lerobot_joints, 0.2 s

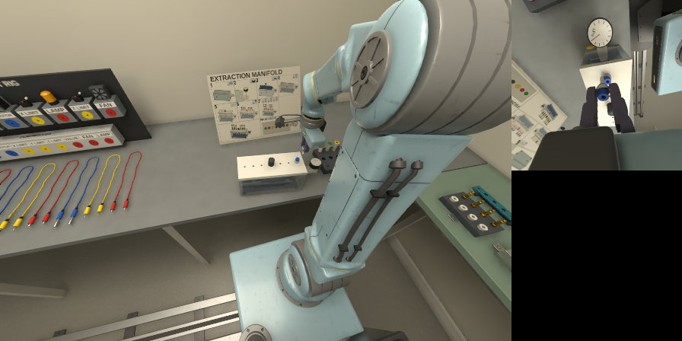R joints 1 4 -17 122 -16 63 61, 395 -107 191, 0 0 -100, -99 12 0, 17. Torso joints 487. Base. Head -15 52. Camera 12 165 608, 60 -16 -79, -26 -97 0
{"j1.pos": 1.3, "j2.pos": 4.1, "j3.pos": -17.2, "j4.pos": 121.8, "j5.pos": -16.0, "j6.pos": 63.4, "j7.pos": 60.8, "grip.pos": 23, "t1.pos": 486.9, "forward.pos": 0.0, "left.pos": 0.0, "turn_left.pos": 0.0, "pan.pos": -15.0, "tilt.pos": 51.9}

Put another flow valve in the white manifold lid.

{"j1.pos": -2.2, "j2.pos": 3.1, "j3.pos": -14.5, "j4.pos": 123.9, "j5.pos": -16.1, "j6.pos": 62.0, "j7.pos": 68.7, "grip.pos": 16, "t1.pos": 486.8, "forward.pos": 0.0, "left.pos": 0.2, "turn_left.pos": 0.0, "pan.pos": -15.0, "tilt.pos": 51.9}
